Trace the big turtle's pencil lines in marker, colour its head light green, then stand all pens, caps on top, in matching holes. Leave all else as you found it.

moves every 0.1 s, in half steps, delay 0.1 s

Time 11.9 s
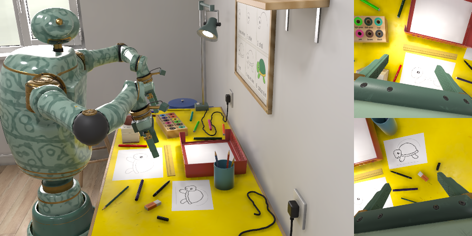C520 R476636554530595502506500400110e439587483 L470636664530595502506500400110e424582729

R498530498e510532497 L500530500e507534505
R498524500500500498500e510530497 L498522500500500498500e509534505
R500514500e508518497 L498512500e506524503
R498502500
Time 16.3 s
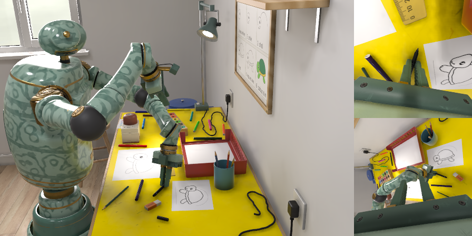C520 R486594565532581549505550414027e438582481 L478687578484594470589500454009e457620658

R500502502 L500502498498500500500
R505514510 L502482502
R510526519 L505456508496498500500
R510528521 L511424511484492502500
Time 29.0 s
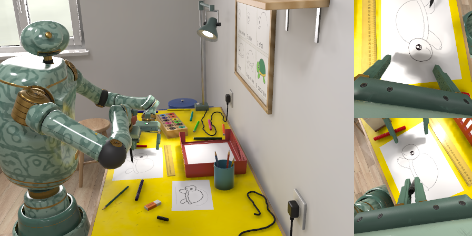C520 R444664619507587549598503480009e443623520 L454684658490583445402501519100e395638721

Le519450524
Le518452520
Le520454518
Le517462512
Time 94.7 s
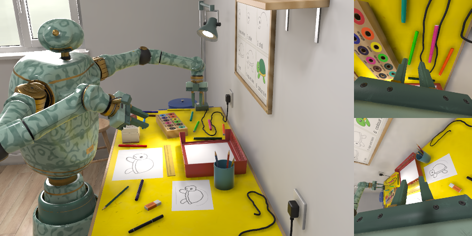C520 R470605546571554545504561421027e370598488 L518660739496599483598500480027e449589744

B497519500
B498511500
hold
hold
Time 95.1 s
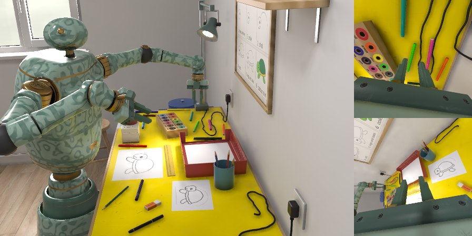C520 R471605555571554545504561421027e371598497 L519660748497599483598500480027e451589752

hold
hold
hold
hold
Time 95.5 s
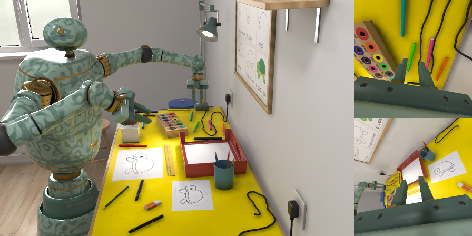C520 R471605555571554545504561421027e371598497 L519660747497599483598500480027e451589752

hold
hold
L500504500500500500495
L500524500
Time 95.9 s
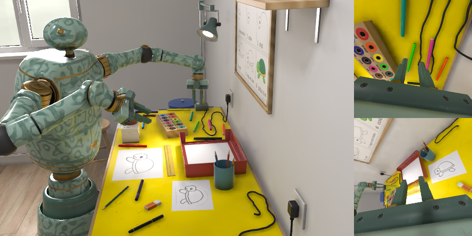C520 R471605555571554545504561421027e371598497 L519660748497599483598500480027e451589752

L498548498
L498568496
L500580496
L499576494
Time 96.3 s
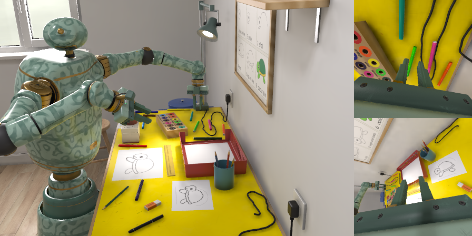C520 R471605555571554545504561421027e371598497 L519670747496599484598500480022e453592751

L497566490
L497544494
L498524496
L498518496
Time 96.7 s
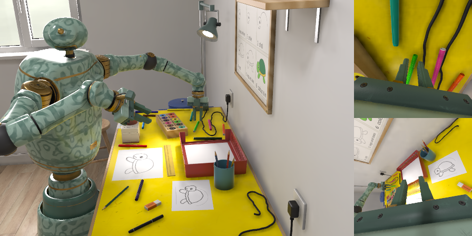C520 R471605555571554545504561421027e371598497 L519684746496599484598500480022e456598747

L500516496
hold
L500500500
hold
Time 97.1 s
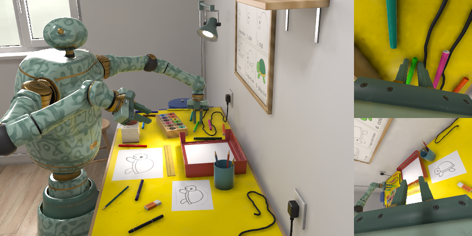C520 R471605555571554545504561421027e371598497 L519687745496599484598500480022e457600746

hold
L500500500498500500478
hold
L498498500
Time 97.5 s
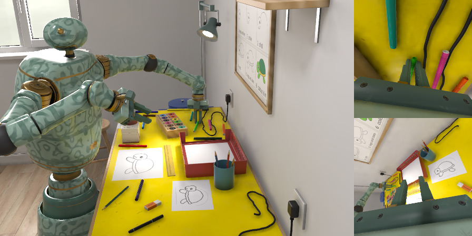C520 R471605555571554545504561421027e371598497 L519687745496598483598500480011e457600746

hold
R507504505 L498484500
R520514518 L500456498
R529520523 L497436474496502498500
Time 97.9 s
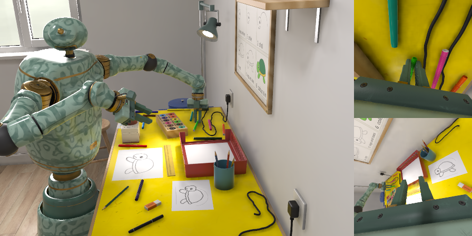C520 R473606556571554545504561421027e372598497 L518685745496598483598500480011e456599747

R528520521 L491428435490504499500
R520514514500500498500 L485436401484504500500
R509506505 L481452383480504500500
L480464373480506500500e496486502
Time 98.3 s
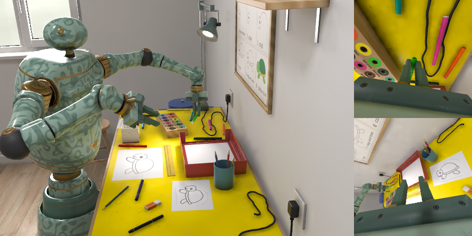C520 R478610560571554545504561421027e380602498 L517671729497597475597497478011e451593752

L480468371480506500500e506488495
L480468369478504500500e513494491
L480468369478504500500e513492489
L480468371478504498500
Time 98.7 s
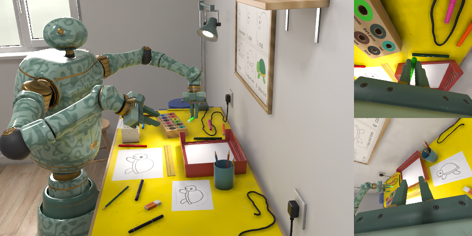C520 R478610560571553545504561421027e380602498 L513664701497592461597493475011e452591752

L480468371480504498500
L478468372480506498500
L480468369478504498500
L480468373478504498500e534494464
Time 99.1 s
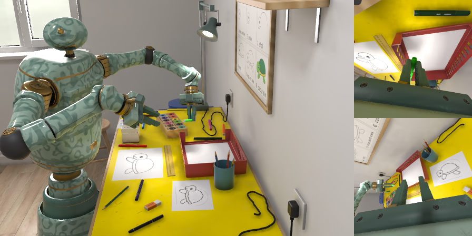C520 R478610560572553545504561421027e380602498 L509657673496585448595488473011e457590747

L480466373479504496500
L482466373479504496500
L480468371480504498500
L480468371479504496500
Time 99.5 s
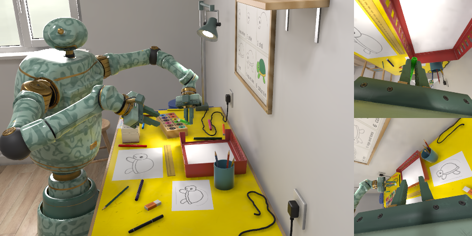C520 R478610560572553545504561421027e380602498 L505650645496577436594481472011e465589738

L480468373479502496500
L480466371477502496500e537498430
L482466373479502496500
L482466371479502496500
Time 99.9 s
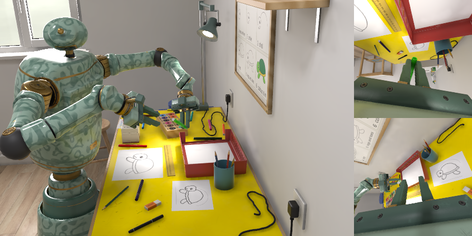C520 R478610560572553545504561421027e380602498 L501642617496567425593475473011e473589724

L480468373479502496500
L481466377479502496500
L483468381479502496500
L485472399481500496500
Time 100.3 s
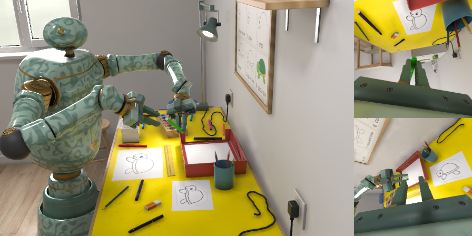C520 R478610560572553545504561421027e380602498 L497635590496556417592469475011e479590706

L488480425487500495500
L493486454492500497500
L498494480
hold
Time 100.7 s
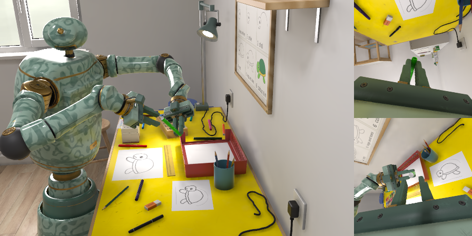C520 R478610559572553545504561421027e380602498 L495631576497549413591465477011e480591693

hold
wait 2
R511510509
R524520518
R533526523
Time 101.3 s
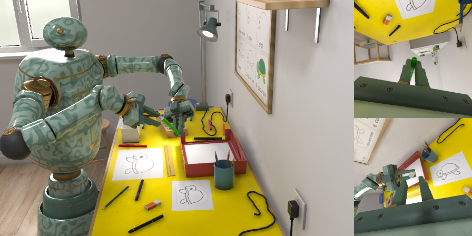C520 R479611560572553545504561421027e381603499 L495631576497548413591465477011e480591693

R537528524
R537528524
R533524523
R524518520
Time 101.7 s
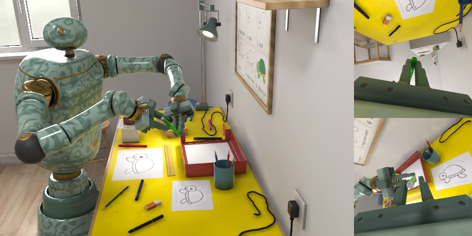C520 R487617565571554545504561421027e390608502 L495632576497549413591465477011e480591693

R515512512
R507506505
hold
R500498500
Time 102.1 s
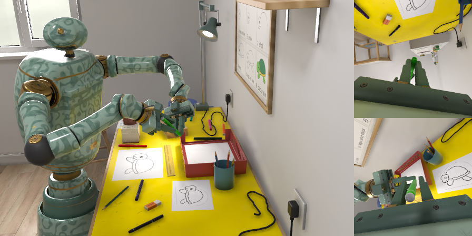C520 R492621568571554545504561421027e394610504 L495632576497548413591465477011e480591693

hold
R498498500502500500473
hold
hold
hold
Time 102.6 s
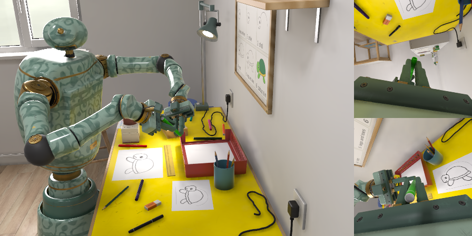C520 R492620568571553546504562421012e394610504 L495632576497549413591465477011e480591693

hold
R498494498
R495490494
R491486491
R488482485
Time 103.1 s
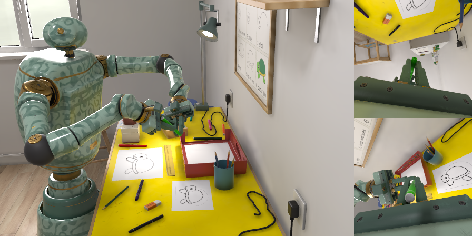C520 R491620568571553546504562421012e394610504 L495631576497548412591465478011e480591693

R486474479 L503506506
R481468476 L499500508
R475458471 L501500530505506493500e500488520
R468450463 L506504558512512483500e498486540
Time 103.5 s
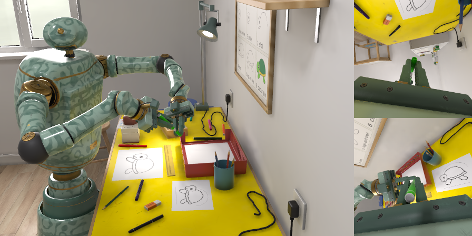C520 R488615564572553545504562421012e390607502 L495632576497548413591465478011e480591693

R472456467 L512512591520520476500e493492563
R479464474 L516518615525526471500e488496576
R489482487 L517524625527530471500e484498578
R496494496 L516530629527532471500
